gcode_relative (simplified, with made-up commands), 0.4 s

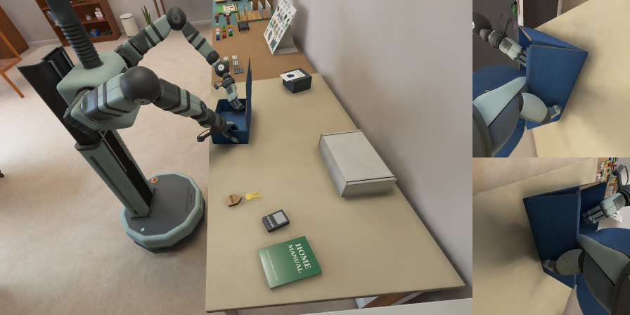R 539 -115 803, 52 -27 -81, 17 96 -21, 4, tips 12 39 103, 17 55 104, 3 55 104, -11 53 102. L 572 129 805, 51 -7 -85, 13 99 0, 4, tips 13 -33 102, 17 -49 103, 3 -50 103, -10 -52 102. Base. Camera 549 -844 1462, -2 69 -72, 99 -7 -9

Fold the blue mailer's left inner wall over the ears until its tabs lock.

T1 G91 G1 X-0.5 Y0.1 Z-0.2 A0.0 B0.0 C0.0 S0.0
T2 G91 G1 X-0.2 Y0.6 Z-1.4 A0.0 B-0.3 C0.1 S0.0
T2 M100 (thumb) -0.7 0.2 1.3
T2 M100 (index) -0.2 2.2 0.3
T2 M100 (middle) -0.1 3.2 -0.9
T2 M100 (ring) 0.0 4.6 -1.7
